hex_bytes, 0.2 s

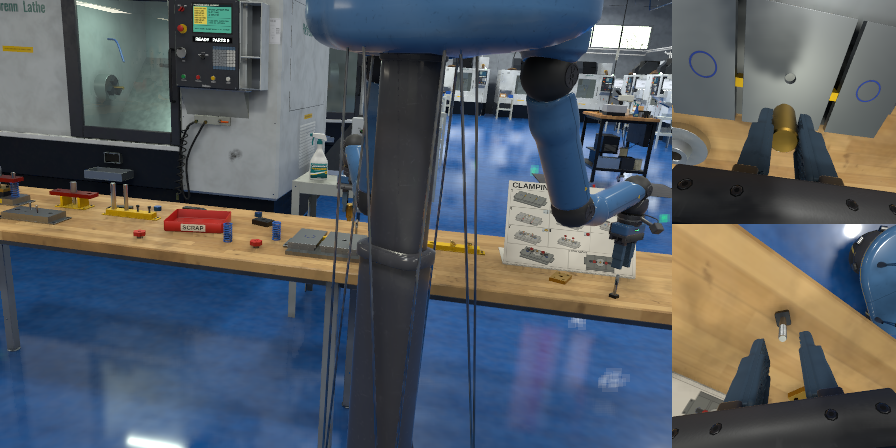R 860 492 1505, 0 100 0, -85 0 -53, 32. L 72 451 1833, -1 99 11, -98 -4 21, 24. Base. Camera 600, 1 27 96, 100 -5 0

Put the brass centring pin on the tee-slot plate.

80080F7F7800800800A9A800800800800800800DA7800800800
